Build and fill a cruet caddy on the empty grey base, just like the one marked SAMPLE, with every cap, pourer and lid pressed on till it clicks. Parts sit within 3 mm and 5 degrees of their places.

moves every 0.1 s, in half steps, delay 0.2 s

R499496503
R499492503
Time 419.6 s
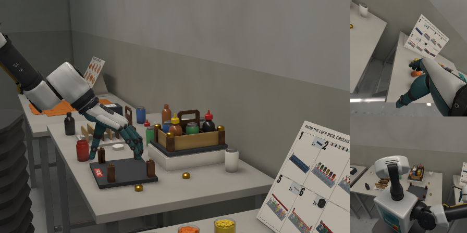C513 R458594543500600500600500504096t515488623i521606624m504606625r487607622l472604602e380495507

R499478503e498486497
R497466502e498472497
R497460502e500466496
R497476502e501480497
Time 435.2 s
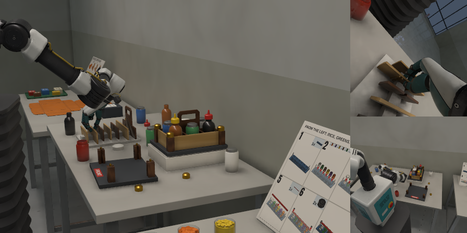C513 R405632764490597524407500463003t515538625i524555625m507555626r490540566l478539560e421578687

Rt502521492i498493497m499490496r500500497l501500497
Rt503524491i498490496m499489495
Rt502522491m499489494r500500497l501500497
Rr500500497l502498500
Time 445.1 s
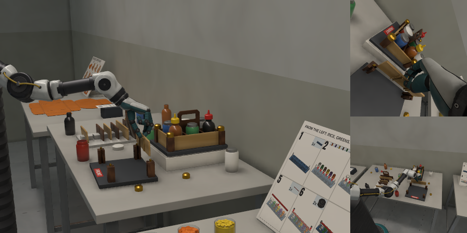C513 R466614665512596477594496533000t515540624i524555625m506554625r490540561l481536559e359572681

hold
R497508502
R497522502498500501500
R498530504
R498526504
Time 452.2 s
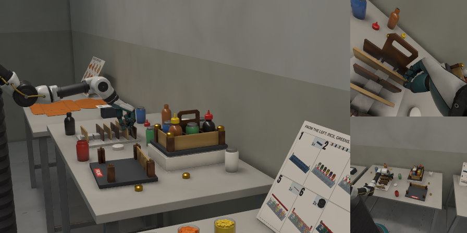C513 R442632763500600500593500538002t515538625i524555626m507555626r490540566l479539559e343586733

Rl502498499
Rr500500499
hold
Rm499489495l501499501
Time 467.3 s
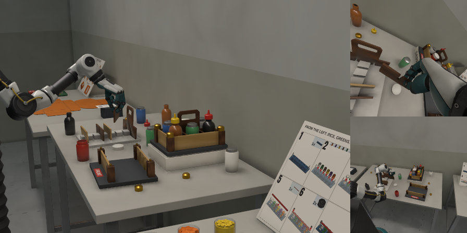C513 R435608736500600501600500492001t515539624i523555626m506554625r491540561l480536559e350592693

R516500376500550500500
R517500373500550500500
R517500373498550501500
R517500373497548499500
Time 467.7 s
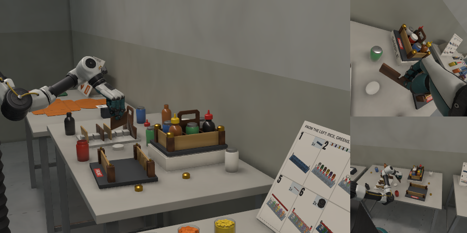C513 R439609709501600502590500457001t515539624i523555626m505554625r491540561l480536559e354582670

R516502376499548498500
R516500376500550500500
R517500373500550500500
R516500376500548500500
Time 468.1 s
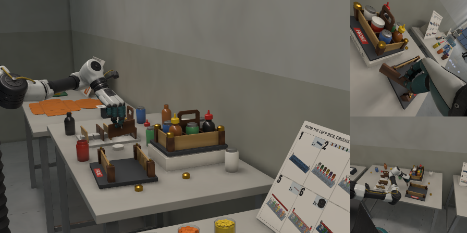C513 R443610681501600501569500427001t515539624i523555626m506554625r491540561l480536559e358565652

R516502376499550498500
R516506383499548498500
R510520411499536498500
R503532446500520500500
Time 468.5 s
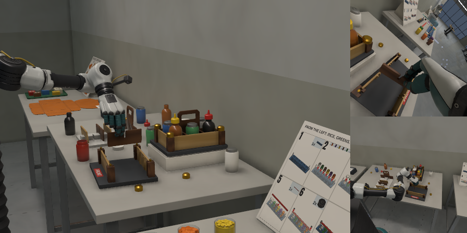C513 R447611655502600500539499408001t515539624i523555626m506554625r491540561l480536559e360553647

R498524478498508501500
hold
R497496502
R497496502499500498500
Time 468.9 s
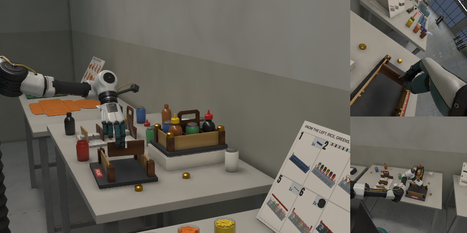C513 R448617647502600500530499405001t515539624i523555626m506554625r491540561l480536559e360559650

hold
hold
hold
hold
R498496504
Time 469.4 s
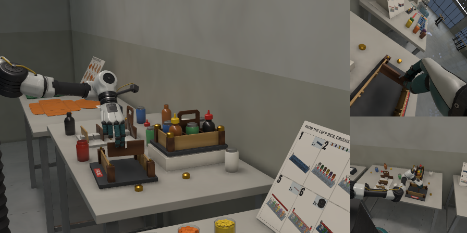C513 R448617647502600500530499405001t515539624i523555626m506554625r491540561l480536559e360559650

hold
hold
hold
R497496502499496498500
R495498503495494496500
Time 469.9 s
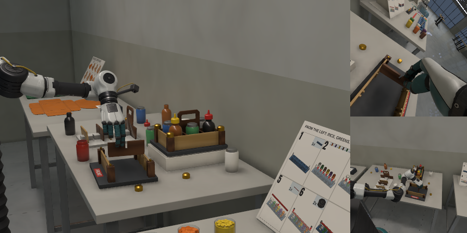C513 R448617648502600499530499405001t515539624i523555626m506554625r491540561l480536559e360560650

R495504503495494496500
R495510503498496497500
R497516502
R498518501
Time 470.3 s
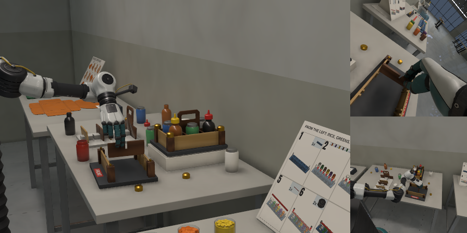C513 R448618648504600497533496406001t515539624i523555626m506554625r491540561l480536559e358560649

R498512501
R497502502
hold
hold
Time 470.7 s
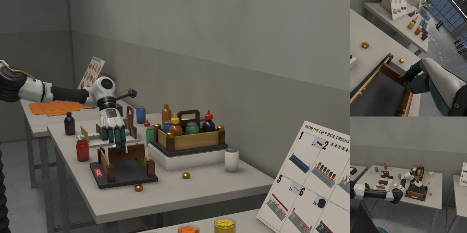C513 R448621648505600497534496406001t515539624i523555626m506554625r491540561l480536559e358563651

R496518500
R497542499
R497550502
R496548505
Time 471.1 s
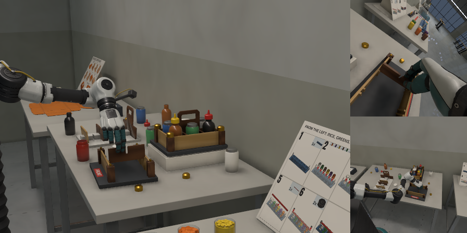C513 R448624648505600497533496406001t515539624i523555626m505554625r491540561l480536559e357567654

R498538504
hold
hold
R497510502500500500500
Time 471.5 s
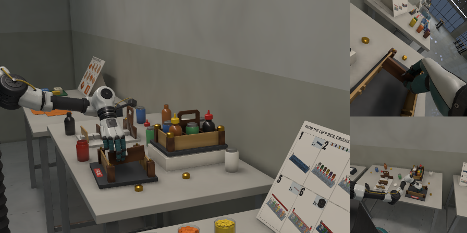C513 R448630648505600497534495406000t515539624i523555626m505554625r491540561l480536559e357572658

hold
hold
R497496502
R497482502
R497470502
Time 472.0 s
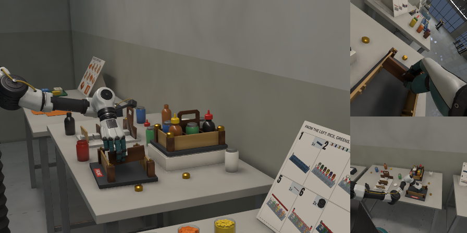C513 R448630648506600497534495406000t516540624i523555626m505554625r491540561l480536559e357571657

R497456502
R497448502
R497452502
R497468502
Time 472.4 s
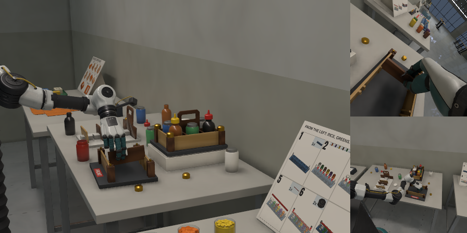C513 R448626648505600497533496406001t516540624i523556626m506555626r491540561l480536559e357566653

R498476504
hold
hold
R499460506491498508500
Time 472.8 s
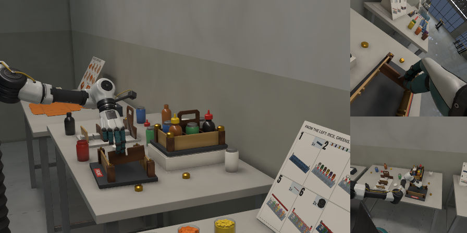C513 R448622648505600497533495406001t516540624i523556626m506555626r491540561l480536559e358564651

R502440506486496516500
R500454507490496514500
R497494502l500498501
hold
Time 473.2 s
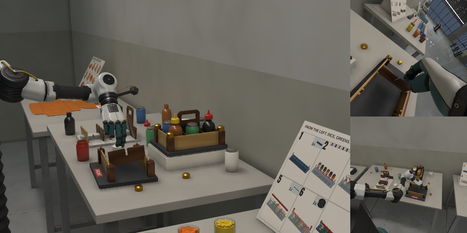C513 R448614649499600491536492407000t516546622i523554625m505550623r491540561l480536559e360564655

Rl501499502
hold
hold
R494496502503502498500t499487502i501507500m501511502r499500504l499503500
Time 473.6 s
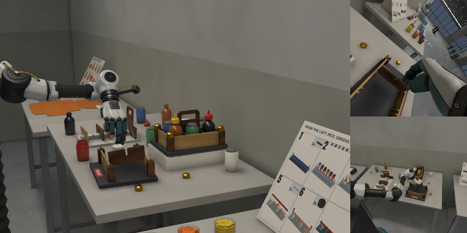C513 R448615648497599490536492407000t516546622i523554625m505550623r491540561l480534560e360565656

R493498500507504496500
R493500497507504496500r500501503
R493502497507504496500r500500502l500501500
R493500497508504495500l500501500
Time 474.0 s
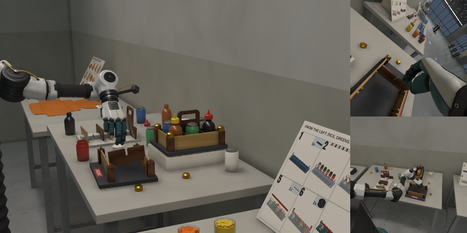C513 R448615648499600493534494406008t515536623i523559625m506559625r490540565l479537560e360563653

R492500498508504495500
R492500498508502497500
R492500498508502497500l500501499
R493500497507504496500
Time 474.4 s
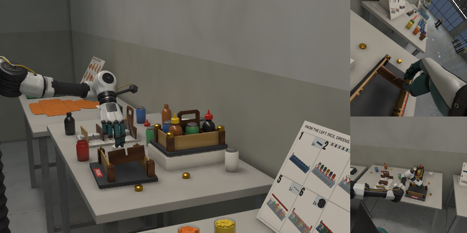C513 R447617648502600499532498405013t515533624i524561625m506561625r490540566l479538560e359557648

R493498497508504495500
R493500497508504495500
R492500498507504496500
R493510500
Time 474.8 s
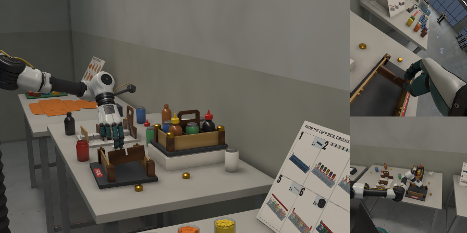C513 R446618647506600504529502404013t515533624i524561625m506561625r490540566l479539559e359548644

R496518500
R497526502
R497524502500500500500
R495514503
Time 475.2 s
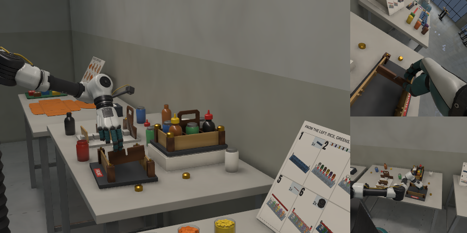C513 R446621647507600507528504404013t515533624i524561625m506561625r490540566l479539559e358554645

hold
hold
Rt500503500i500496500m500495500
hold
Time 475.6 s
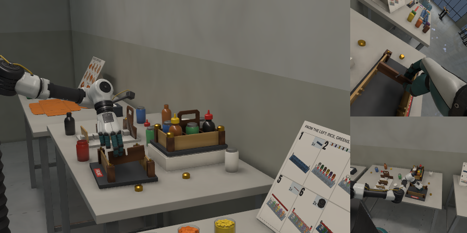C513 R446624647507600507528505404013t515533624i524561625m506561625r490540566l479539559e357557646

Rt500503500i500496500m500495500
Rt500503500i500495500m500495500
Rt500503501m500499500
Rt500501500i500498500
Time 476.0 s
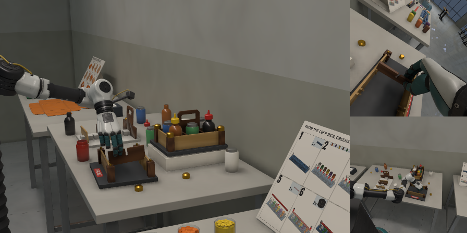C513 R446624647507600507528505404005t515536624i524556625m506556626r490540566l479539559e357557646

Rt501508497i499496498m500495497r500500499l500500499
Rt502518492i498491496m499489495r500500497l501500497
Rt503525488i497487494m499486493
Rt503524489r500500497
Rr500500497l501500497
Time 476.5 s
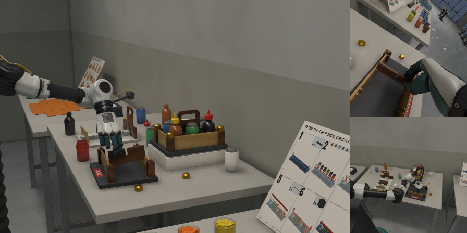C513 R446624647507600507528505404001t515539624i524554625m506555625r490540564l479539558e357557646

hold
Rr500500497
Rr500500497l500500498
hold
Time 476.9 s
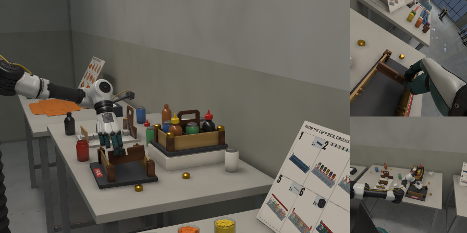C513 R445624647507600507528504404000t516539623i524554625m508554625r490540561l479539554e357557646

Rl501499503
hold
hold
Rl502499502
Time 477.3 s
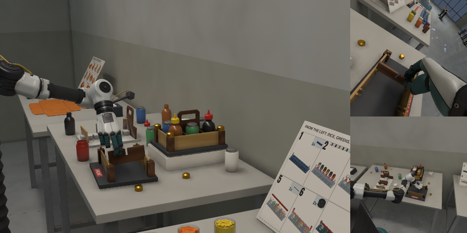C513 R446624647507600507528504404000t515539623i524554625m508554625r490540559l480538555e357557646

hold
Rl502498502
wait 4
R499490503498500501500
R499488503496498505500
R500484504494498506500
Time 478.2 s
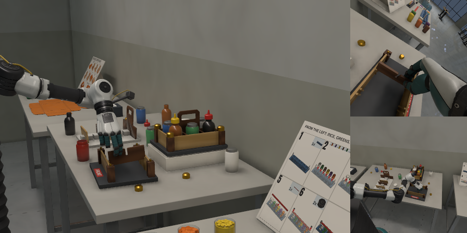C513 R446624647506600506528504404000t515539623i524554625m508554625r490540559l481536558e357558646

R500480504493498504500
R502478503493498504500
R502474503493498504500
R500472504
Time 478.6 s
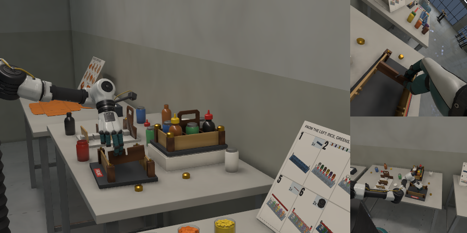C513 R446624647502600502529502404000t515539624i524554625m508554625r490540559l481536558e358562650

R498468504
R497464502498500501500
R494466502
R493486500l500499502
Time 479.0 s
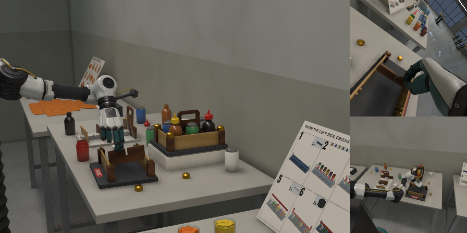C513 R446618647501600500529500404000t516545621i523551624m507551624r490540559l481536558e359560650

R496496498500500500500
R497498499
hold
hold
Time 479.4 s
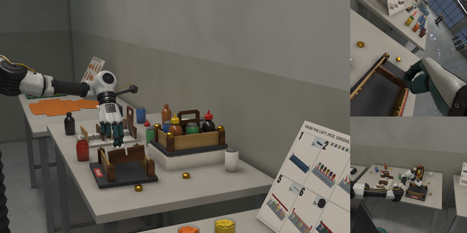C513 R446617647500600500529500404000t516545621i523551624m507551624r490540559l480535560e359558649

hold
hold
Rt499487503i501510501m500510501r500500504l499503501
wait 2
Ri500504501m499504501r500500502l500501500
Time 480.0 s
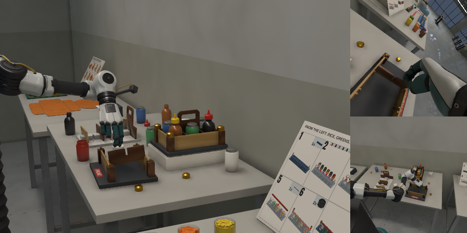C513 R446617647500600500529500404000t515542622i524555624m507555624r490540561l479536560e359558649

R497496502r500500502l500501500
Rr500500502l500501499
R496496500501500497500r500500502
R493498500
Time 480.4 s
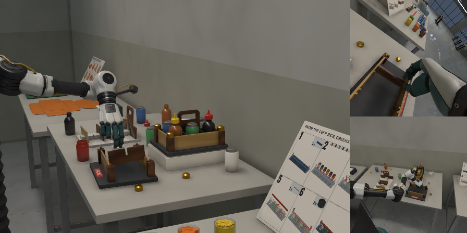C513 R446617647500600500529500404014t515533624i524562625m507561625r490540564l479538561e359558649

R490498499501500494500r500501502
R490498499503502493500
R490496499503502493500
R490496499503500493500
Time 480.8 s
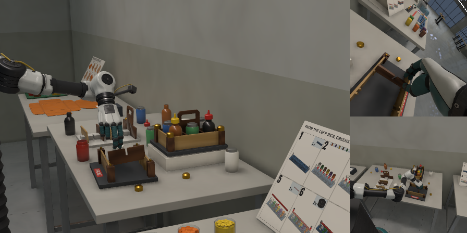C513 R445618647503600501529500404014t515532624i524562625m506561625r490540566l479539560e359552645

R491502501501500494500
R494512502
R497524502
R498530501
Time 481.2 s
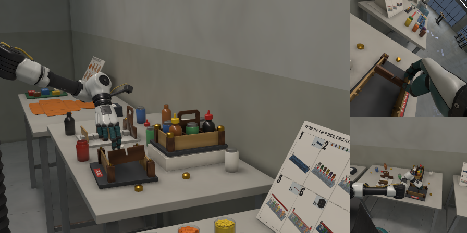C513 R444619647507600502528500404014t515532624i524562625m506561625r490541566l479539560e359547643

R499536503
R499536503
R498528504
hold
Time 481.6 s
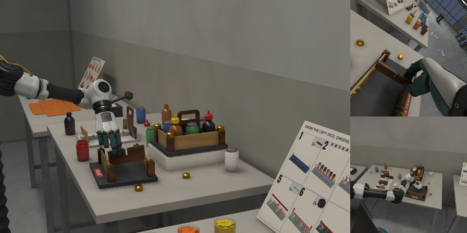C513 R444626647507600502528500404014t515532624i524562625m506561625r490541566l479539560e356562648

hold
R497496502
hold
Rt500504500i500495500m500495500
R498496501
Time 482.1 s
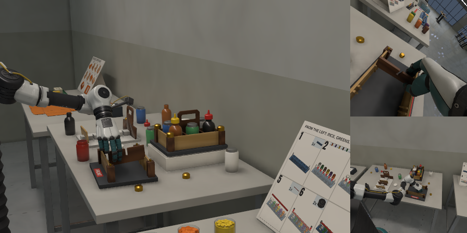C513 R444629647507600502528500404014t515532624i524562625m506561625r490541566l479539560e355565649

Rt500504500i500494500m500495500
Rt500504500i500494500m500495500
Rt500504500i500494500m500499500
Rt500504500i499500499m500500499
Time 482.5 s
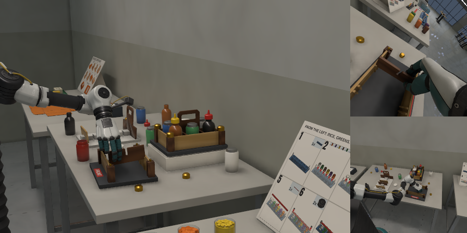C513 R445629647507600502528500404005t515537624i524556626m507556626r490541566l479539560e355565650

Rt501508498i498495498m499495498r500500499l500501499
Rt502516494i497490496m499491496r500500497l501500497
Rt503522490i497485494m499487494l501500497
Ri497486494r500500497l501501497
